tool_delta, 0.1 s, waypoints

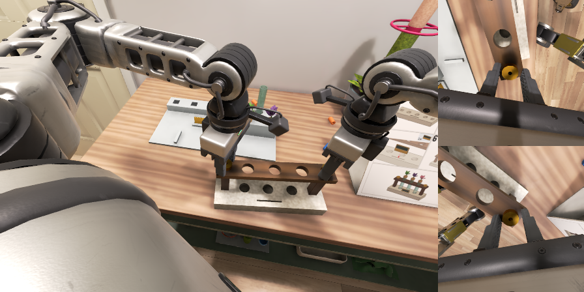R 236 345 238, 0 100 0, 70 0 72, 36. L 15 345 251, 0 100 -1, -48 -1 -87, 35. Base. Head 40 49. Camera 482, 0 75 66, 100 0 0

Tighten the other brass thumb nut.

R500500501500500422500 L500500500500500428500 B501500499 E497499
